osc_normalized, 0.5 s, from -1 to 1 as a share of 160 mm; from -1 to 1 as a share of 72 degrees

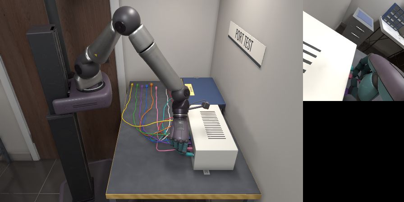R 398 -394 50, 4 -2 -100, -38 -92 0, 0, tips 16 38 105, 19 54 107, 7 44 67, -10 41 60, -21 39 54. Base. Camera 103 -1018 710, 21 82 -52, 97 -26 -1

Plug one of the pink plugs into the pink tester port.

[-0.052, 0.012, 0.099, 0.001, 0.000, 0.008, 0.77, 0.005, -0.028, -0.005, -0.004, 0.015, 0.005, 0.000, -0.002, 0.001, 0.001, 0.001, 0.002, -0.002, -0.001, 0.010, 0.000, 0.000, 0.000]
